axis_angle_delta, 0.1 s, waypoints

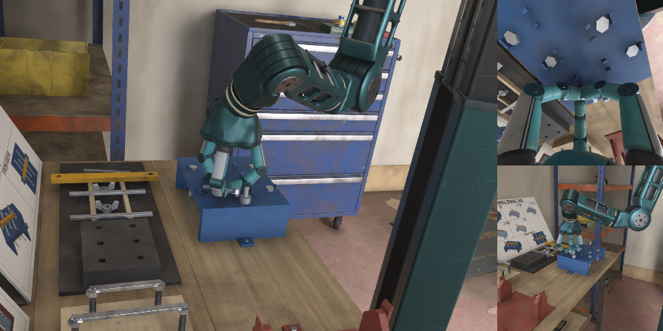R 305 260 70, 0 0 -100, -81 59 0, 7, tips 0 -8 136, 10 6 135, -13 8 137. Base. Camera 213 987 442, 7 -91 -40, -98 -14 13

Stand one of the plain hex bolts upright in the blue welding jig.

position: 0.0 0.0 0.4; rotation: -0.67 0.41 0.63 0.1; gripper: 0.4; thumb: 0.0 0.0 -0.1; index: 0.0 0.0 0.0; middle: 0.3 -0.2 -0.1
base: 0.0 0.0 0.0
